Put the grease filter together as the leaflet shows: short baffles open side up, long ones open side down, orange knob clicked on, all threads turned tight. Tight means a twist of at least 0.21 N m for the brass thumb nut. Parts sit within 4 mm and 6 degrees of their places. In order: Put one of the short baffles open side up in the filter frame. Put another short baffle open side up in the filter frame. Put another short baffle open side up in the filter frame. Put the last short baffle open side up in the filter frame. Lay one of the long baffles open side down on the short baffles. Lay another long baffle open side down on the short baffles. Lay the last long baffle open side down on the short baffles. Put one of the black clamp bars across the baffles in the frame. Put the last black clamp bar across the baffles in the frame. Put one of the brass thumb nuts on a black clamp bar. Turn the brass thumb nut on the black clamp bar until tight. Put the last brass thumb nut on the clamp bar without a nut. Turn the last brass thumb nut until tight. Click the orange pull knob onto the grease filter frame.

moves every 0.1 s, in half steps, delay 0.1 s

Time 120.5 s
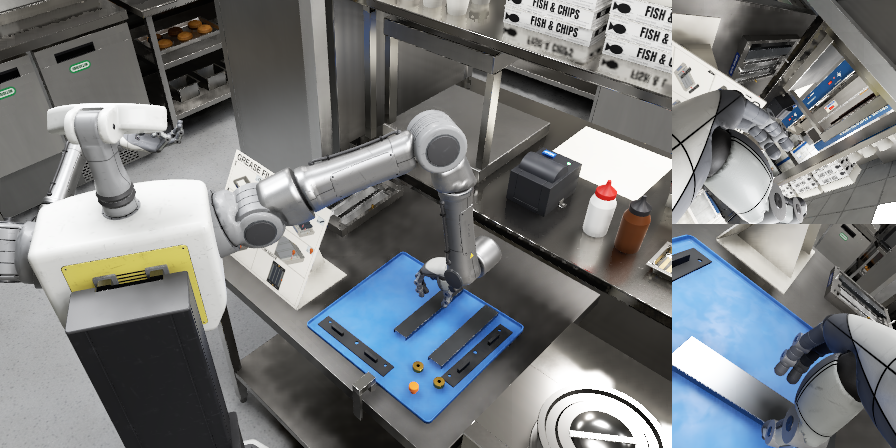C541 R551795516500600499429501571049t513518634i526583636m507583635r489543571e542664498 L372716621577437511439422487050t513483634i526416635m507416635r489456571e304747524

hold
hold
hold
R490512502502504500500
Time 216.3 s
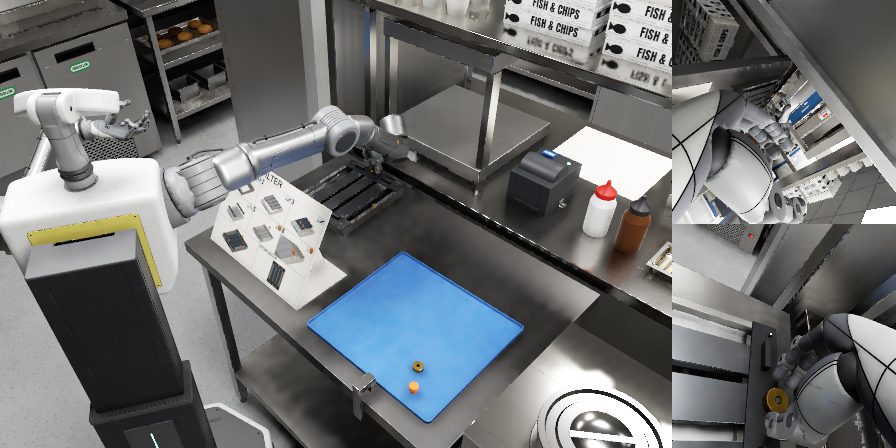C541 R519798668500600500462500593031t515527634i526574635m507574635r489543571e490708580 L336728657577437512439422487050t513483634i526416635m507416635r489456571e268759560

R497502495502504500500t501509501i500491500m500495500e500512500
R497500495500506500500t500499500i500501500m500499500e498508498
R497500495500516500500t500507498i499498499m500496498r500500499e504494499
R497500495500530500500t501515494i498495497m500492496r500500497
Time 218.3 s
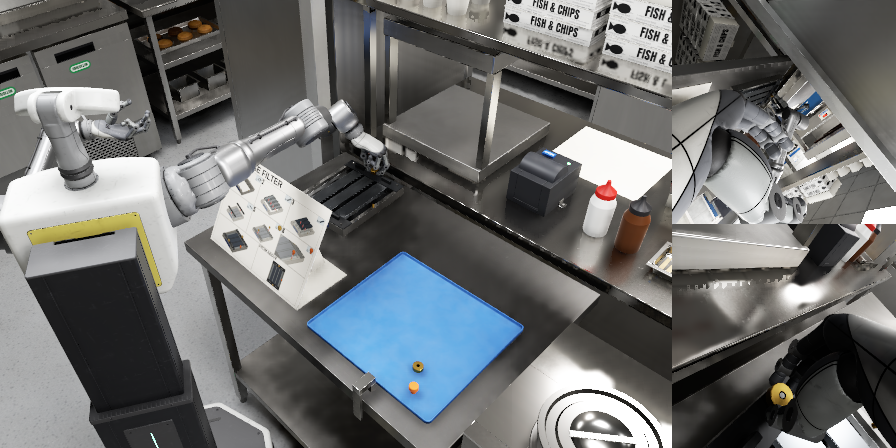C541 R519800668500600500592500462018t516533634i526567635m507567635r489547560e469711598 L336728657577437512439422487050t513483634i526416635m507416635r489456571e268759559

Rt501518494
Rt500509498i499496499m500495499
R494496493500496500500t500499500i500501500m500499500
R494484493500488500500m500501500e506480501
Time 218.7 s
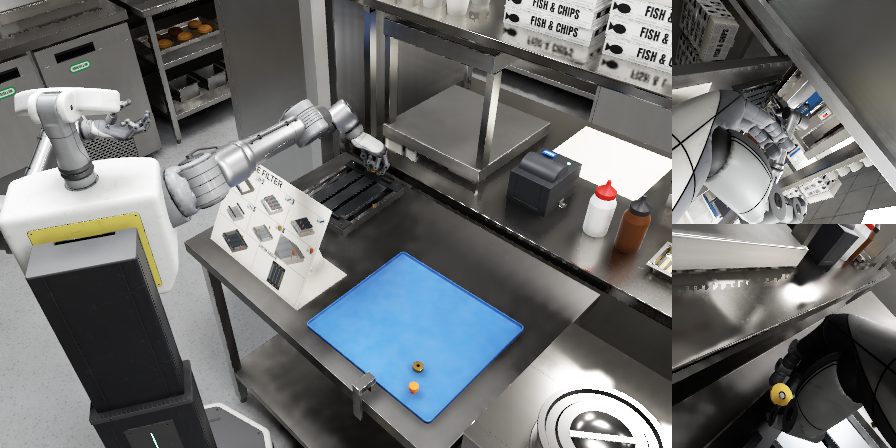C541 R519800668500600500592500462019t516532634i526567635m507568636r489547560e469711598 L336728657577437512439422487050t513483634i526416635m507416635r489456571e268759559

R497468495500476500500t500499500
R499466496500450500500t500499500i499499500m500501500
R499480496500424500500t500498500i500501500m500501500
R499492496500408500500t499495500i500506500m500506500r500498505
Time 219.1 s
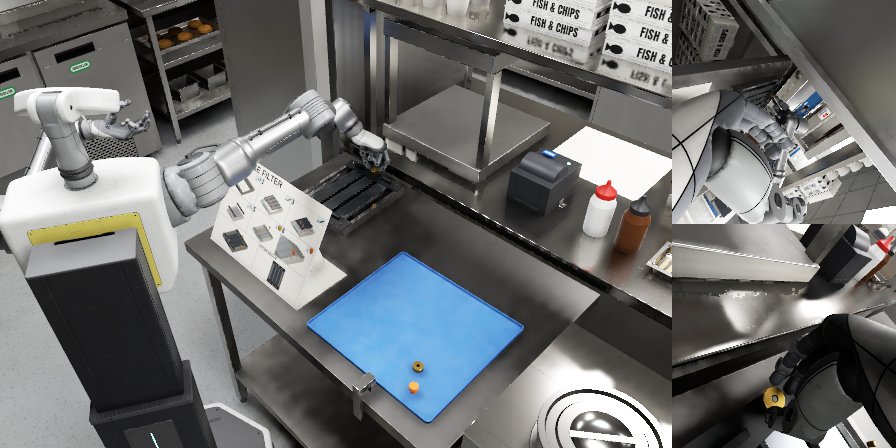C541 R519795668500600500598500482021t515531634i526568636m507569636r489547560e476701594 L336728657577437512439422487050t513483634i526416635m507416635r489456571e268758559

R497498496500402502500t499494500i500507500m500507500r500497507e557466441
R497500496502400502500t499496500i499505500m500505499r500497507
R497498496502400502500r500499506
R499496494500402502500e530490459
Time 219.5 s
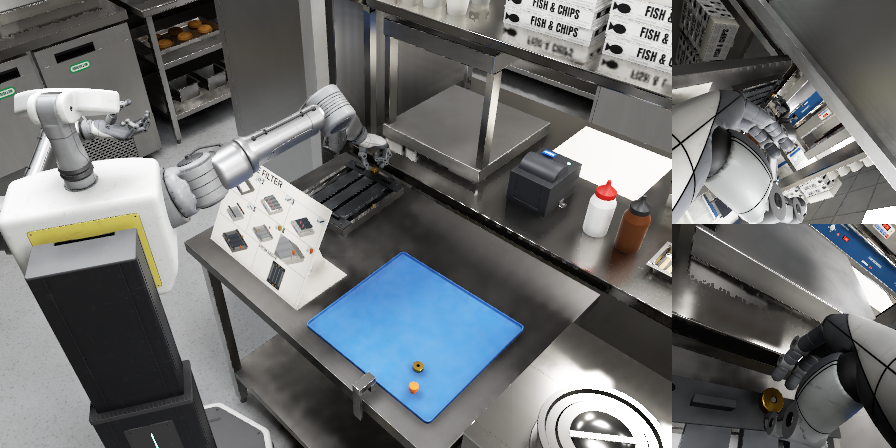C541 R519795668501600499587499550034t514525634i526575636m507575636r489544567e489693581 L336728657577437511439422487050t513483634i526416635m507416635r489456571e268759559

R499496494500402502500r500500503
R499498496501400504500
R502496500502400502500e476510534
R499488504504402501500e483544526
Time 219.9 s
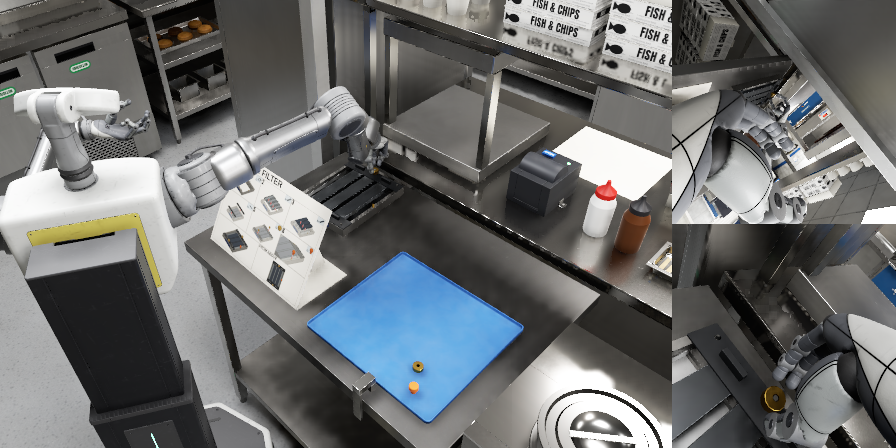C541 R519796667500600498530502595035t514525634i526576636m507576635r489543571e493690576 L336727657577437512439422486050t513483634i526416635m507416635r489456571e268758559

R497496496500402502500e488592519 Le503496505
R500500490498428502500
R499500488498466502500
R497496495
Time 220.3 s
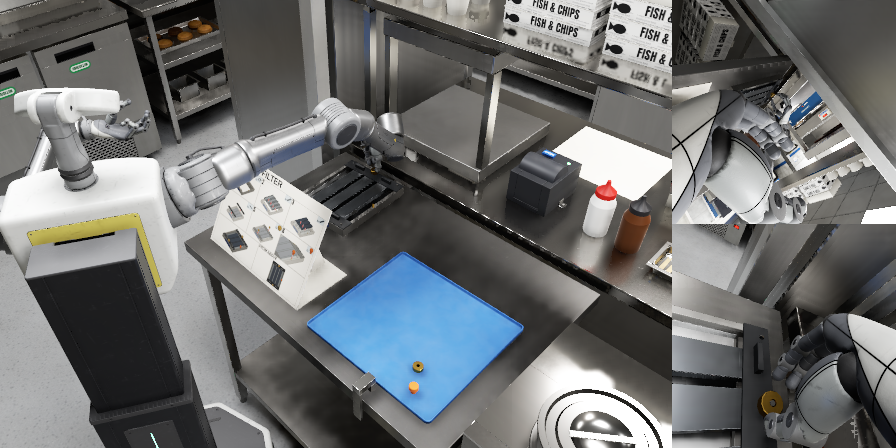C541 R519795668501600500465501594035t514525634i526576636m507576635r489543571e490702580 L336728657577438512439422487050t513483634i526416635m507416635r489456571e268758559

hold
Ri500499500
R499504496502502500500t501504500i500495500m500497500
R500516498t501507500i500492500m500493500e497534496
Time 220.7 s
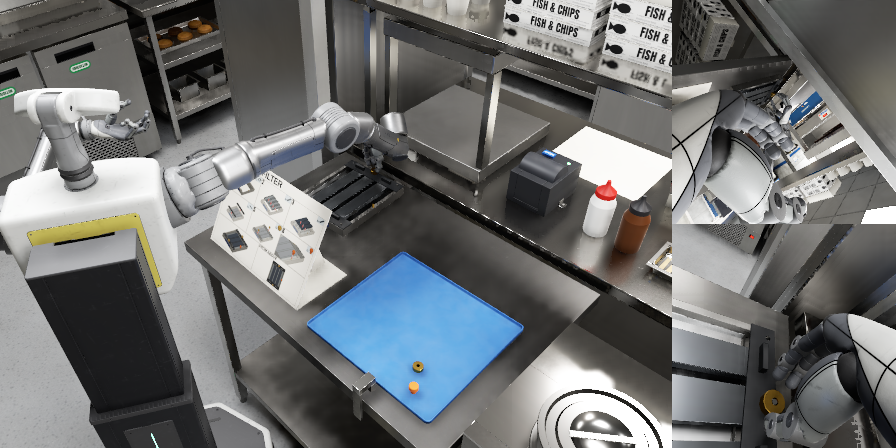C541 R519795668500600500461500592035t514525634i525576636m507576635r489543571e490704580 L336728657577437512439422487050t513483634i526416635m507416635r489456571e268759559

R500520498t502510500i500490499m500491500e496544499
R499516496500502500500t502511500m500489500e494534501
R495506497500504500500t500498500i500499500m500495500e496518499
R495502497500504500500t500505498i499497499m500499499
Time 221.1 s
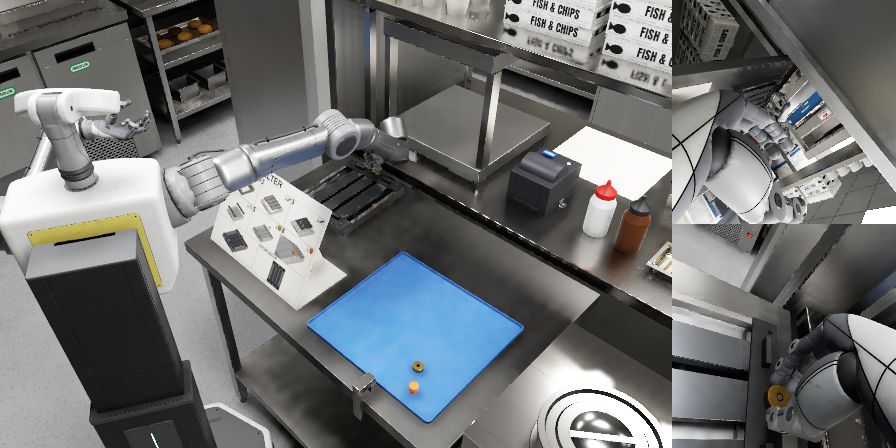C541 R519799668500600500463500593021t515531635i526568636m507568636r489543571e490709579 L336728657577437512439422487050t513483634i526416635m507416635r489456571e268759559

R497502495500512500500t501513495i499494498m500497497r500500497
R497500495500522500500t502521493i498490497m500494496
R497498495500544500500t502521494m500493497r500500497
R495498497500574500500t502519494i498490497m499492497r500500497
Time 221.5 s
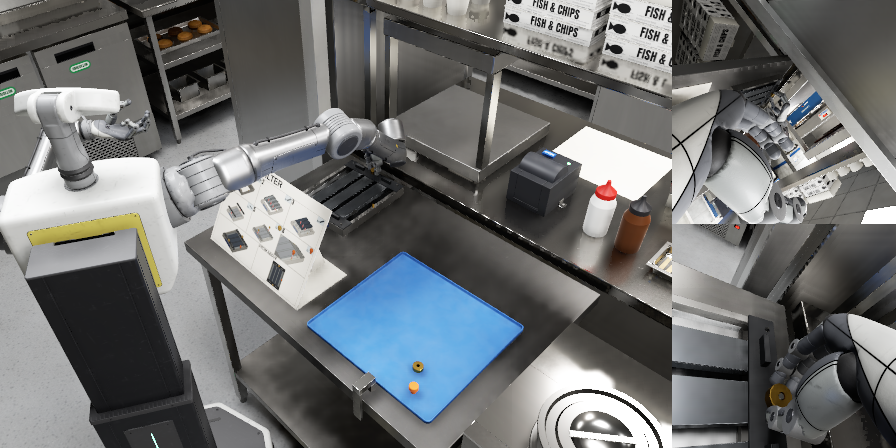C541 R519799668500600500472500596019t516532634i526567635m507568635r489544569e492707578 L336728657577437512439422487050t513483634i526416635m507416635r489456571e268758559

R495496497502592500500t502519494r500500497
R496496499502598500500t501519494r500500497
R498496498500598498500t501518494r500501497e479472525
R498496498500600498500t501519494r500501497e476494530
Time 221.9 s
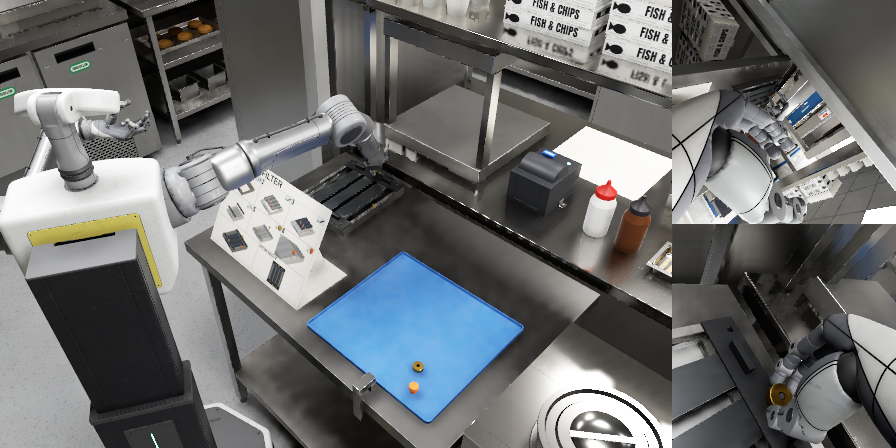C541 R519799668499600501533499594019t516532634i526567635m506567635r489544565e493695576 L336728657577437512439422486050t513483634i526416635m507416635r489456571e268758559

R497498495498600498500t501519494r500501497
R497496495498598498500t501519494
R497496495498598500500t501519494r500501498
R497496495498600498500t501518494i498489496
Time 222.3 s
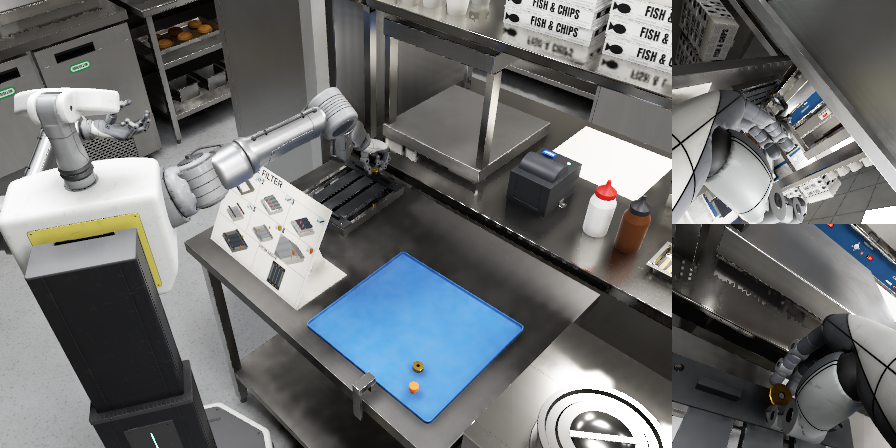C541 R519799668500600501588500547019t516532634i526567635m506567634r489545562e488695583 L336728657577437512439422487050t513483634i526416635m507416635r489456571e268758559

R497496495498594498500t501518494r499502499
R497496496500586498500t501519494
R497496495500574498500t501519495i498489497
R494496493498544500500t501519494
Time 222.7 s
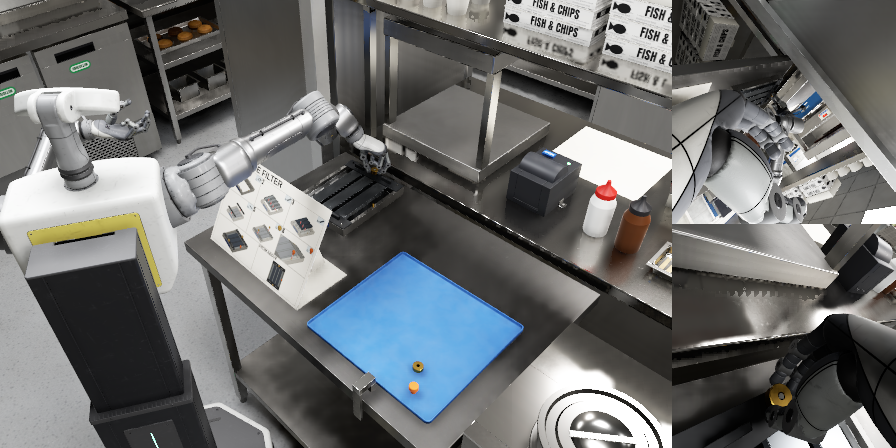C541 R519800668500600501598500480019t516532634i526567635m506567634r489547560e475705595 L336728657577437512439422487050t513483634i526416635m507416635r489456571e268759559

Rt501519495
Rt501518494
R496496493500500498500t500518494
Rt500518494
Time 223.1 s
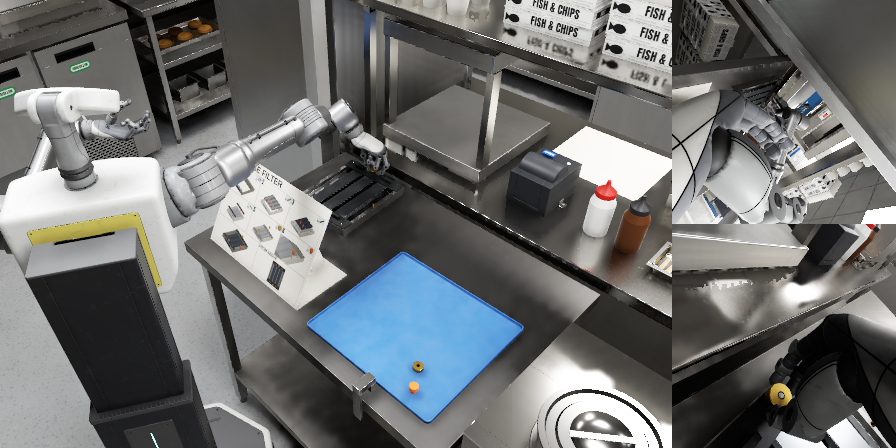C541 R519799668499600501592501462018t516533634i526568636m506567634r488547560e468711599 L336728657577437512439422487050t513483634i526416635m507416635r489456571e268759559

Rt500518494
Rt500513496i498492497m500495498
R497496495500498500500t500504499i499498499m500499499
R497492495500492500500t500499500i500501500m500501500
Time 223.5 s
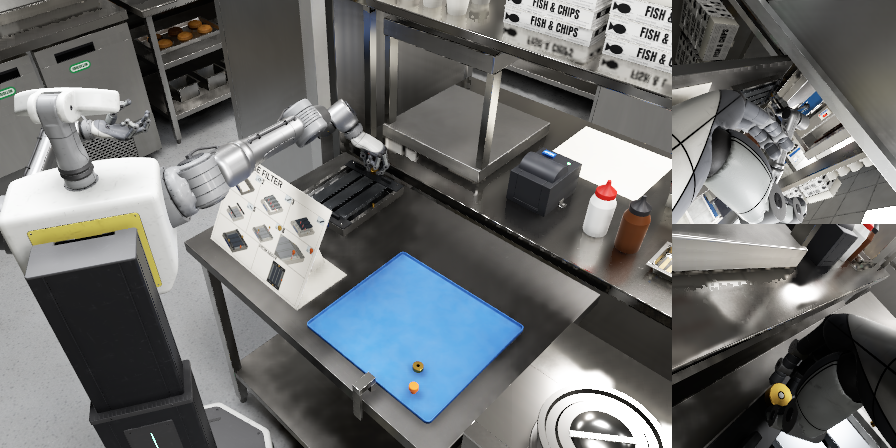C541 R519800668500600500592500462019t516532634i526568635m506567634r488547560e468711599 L336728657577437512439422487050t513483634i526416635m507416635r489456571e268759559

R497476495500482500500e516464490
R499464494500466500500t500499500e533438481
R499472494500438500500t500499500i500501500m500501500
R499488494500414500500t499496500i500505500m500504500r500498503
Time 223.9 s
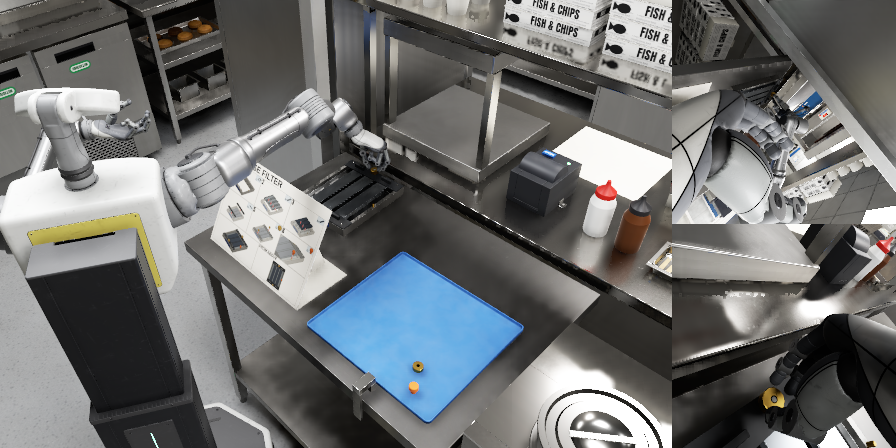C541 R519795668501600500598499481021t515531634i526569636m506568635r488547560e473703596 L336728657577437511439422487050t513483634i526416635m507416635r489456571e268759559

R497496496500404502500t499494500i500507500m500507501r500499505
R497498496500402502500r501499506
R499498496502400502500m501504500r501499506e548484447
R499498496502400502500i499501500m501502500r500499505
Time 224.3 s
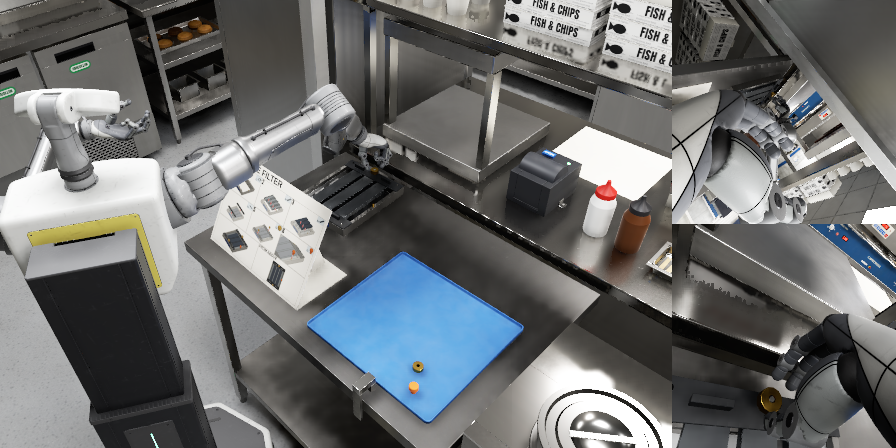C541 R519795668501600499587500550034t514526634i526576636m506575635r489545566e487693583 L336728657577437511439422487050t513483634i526416635m507416635r489456571e268759560

R497498496502402502500r500498504
R499498496500402502500
R502496498502402502500e487502517
R501492504504402501500e483528524
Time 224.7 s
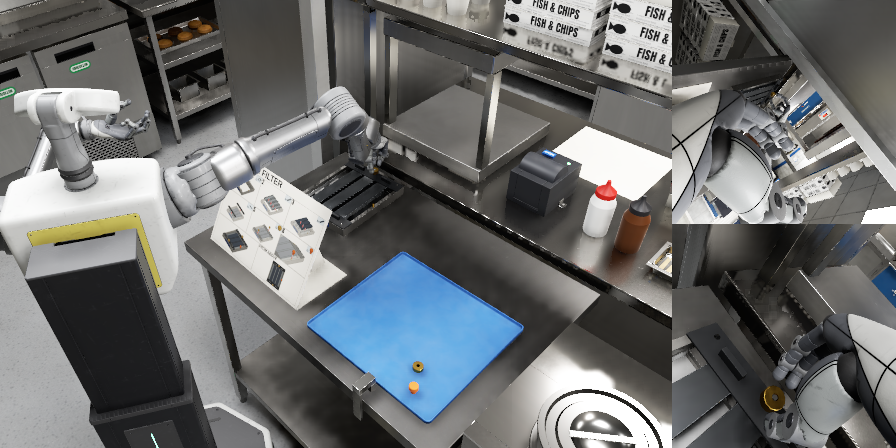C541 R519795667501600499530501595035t514525634i525576636m507576635r489543571e494691575 L336728657577437512439422486050t513483634i526416635m507416635r489456571e268758559

R497492505502400502500e488572523
R500500492498410500500e484600522
R502500489498448502500e484576513
R499498494500482502500
